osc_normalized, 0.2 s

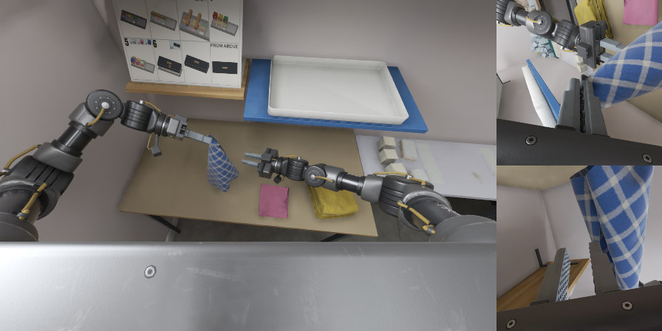R 529 9 963, 36 91 -22, -93 37 -1, 24. L 496 134 1125, -8 -90 -44, 50 34 -79, 2. Base. Head 0 60. Camera 117 0 1620, 50 0 -87, 0 -100 0

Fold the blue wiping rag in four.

[-0.028, 0.107, 0.142, 0.047, -0.009, 0.008, 0.57, 0.001, -0.005, 0.005, 0.000, 0.000, 0.000, 0.91, 0.000, 0.000, 0.000, 0.000, 0.000]
